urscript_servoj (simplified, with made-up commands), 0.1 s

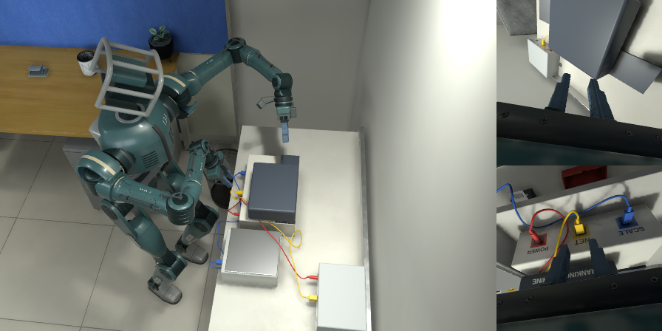R joints 91 -2 -102 114 58 -81 98, 333 112 128, 43 19 -88, -40 92 0, 30. L joints 105 76 -95 105 118 -61 50, 489 279 289, 38 -57 -73, -27 68 -68, 28. Torso joints 396. Base. Camera 1010 -808 1680, -33 52 -79, 87 49 -4
right: servoj([1.5859, -0.0347, -1.7769, 1.9971, 1.0075, -1.4211, 1.7120])
right: rq_move(186)
left: servoj([1.8281, 1.3257, -1.6495, 1.8268, 2.0513, -1.0563, 0.8685])
left: rq_move(191)
set_torso([0.396])
set_base([0.000, 0.000, 0.0000])

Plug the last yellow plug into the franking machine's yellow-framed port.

right: servoj([1.6487, -0.0307, -1.7158, 2.0450, 1.0888, -1.4621, 1.7272])
left: servoj([1.8255, 1.3259, -1.6509, 1.8279, 2.0499, -1.0535, 0.8681])
set_torso([0.397])
set_base([0.000, 0.000, 0.0002])
